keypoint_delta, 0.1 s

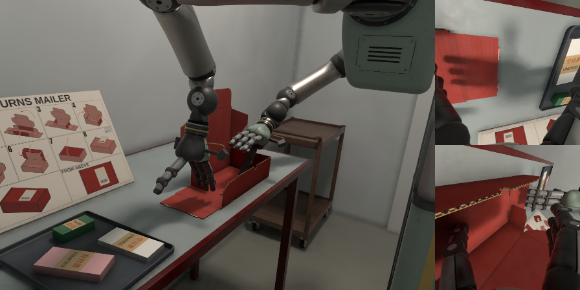R 94 328 990, -53 56 -64, -17 -81 -56, 126, tips 0 -74 145, 23 74 146, 0 74 147, -23 75 147. L -63 347 760, -15 97 -21, -51 -25 -82, 126, tips 0 102 125, 23 -102 129, 0 -101 130, -23 -102 129. Base. Camera 407, 2 28 96, 100 -6 0

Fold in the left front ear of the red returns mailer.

R502514504501498494500495499t500478487i500500500m500500500r500500500 L511500459503502503499499495t500501500i500500500m500499499r500499499 B500500500
